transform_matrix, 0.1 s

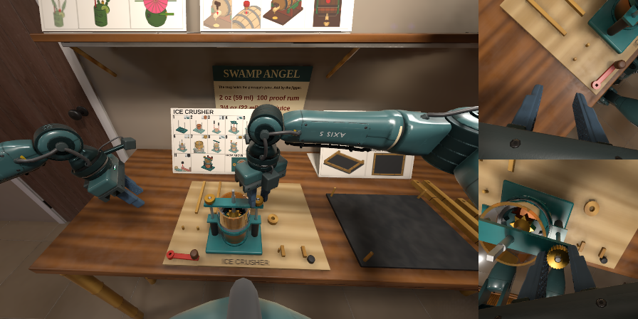R 406 -41 201, 0 0 -100, 50 -86 0, 27. L 422 288 184, 17 -30 -94, -87 -49 0, 41. Base. Camera 116 2 549, 80 2 -61, 2 -100 0
right matrix: 0.864 0.503 -0.003 0.406 0.503 -0.864 0.001 -0.041 -0.002 -0.002 -1.000 0.201; gripper: 0.027
left matrix: 0.461 -0.871 0.169 0.422 -0.819 -0.491 -0.298 0.288 0.343 0.000 -0.939 0.184; gripper: 0.041
base: 0.000 0.000 0.000

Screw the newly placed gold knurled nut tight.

right matrix: 0.873 0.487 -0.002 0.406 0.487 -0.873 0.004 -0.041 0.000 -0.004 -1.000 0.201; gripper: 0.000
left matrix: 0.461 -0.871 0.168 0.422 -0.819 -0.491 -0.298 0.288 0.342 0.000 -0.940 0.184
